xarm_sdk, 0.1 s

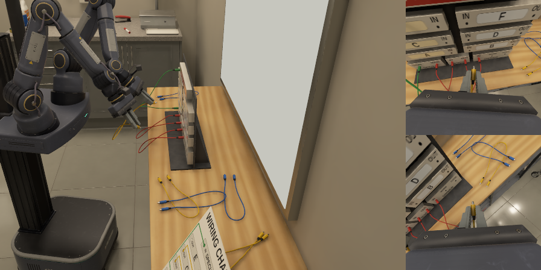R 468 -108 207, 55 -7 -83, -39 -90 -18, 11. L 485 90 222, 72 7 -69, 3 -100 -8, 11. Base. Camera 864 -1388 950, -8 86 -51, 99 11 4
right.set_servo_cartesian([468.3, -107.8, 206.9, -167.5, -31.7, -29.8])
right.set_gripper_position(83)
left.set_servo_cartesian([484.7, 90.4, 221.7, -173.6, -45.7, -2.9])
left.set_gripper_position(82)
base.move(0.0, 0.0, 0.0)

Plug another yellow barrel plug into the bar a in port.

right.set_servo_cartesian([498.5, -77.4, 166.3, -171.5, -32.7, -15.0])
right.set_gripper_position(0)
left.set_servo_cartesian([495.2, 126.4, 195.0, -173.2, -40.8, 2.9])
left.set_gripper_position(0)
base.move(-0.1, 0.2, 0.0)
